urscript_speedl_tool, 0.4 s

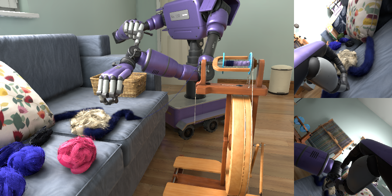R -72 78 1427, -13 74 -66, 19 -64 -75, 27, tips 26 45 217, 27 120 219, 10 76 130, -17 71 116, -37 68 104. L -220 358 1067, -14 94 -30, 45 33 83, 0, tips 29 -70 196, 33 -93 199, 10 -76 130, -17 -70 115, -38 -68 104. Camera 885, -1 29 96, 100 4 0

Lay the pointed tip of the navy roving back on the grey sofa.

speedl(in_tool([0.000, 0.000, 0.000, 0.00, 0.00, 0.00]), a=5) # right
rq_move(215) # right
set_thumb([0.000, 0.000, 0.000]) # right
set_index([0.003, -0.001, 0.001]) # right
set_middle([-0.004, 0.001, 0.000]) # right
set_ring([0.000, 0.000, 0.000]) # right
set_little([0.000, 0.000, 0.000]) # right
speedl(in_tool([-0.013, -0.045, 0.059, 0.00, 0.00, 0.00]), a=5) # left
rq_move(255) # left
set_thumb([0.000, -0.004, 0.000]) # left
set_index([0.002, -0.001, 0.000]) # left
set_middle([0.001, 0.001, -0.025]) # left
set_ring([0.000, -0.004, -0.021]) # left
set_little([0.001, -0.005, -0.017]) # left
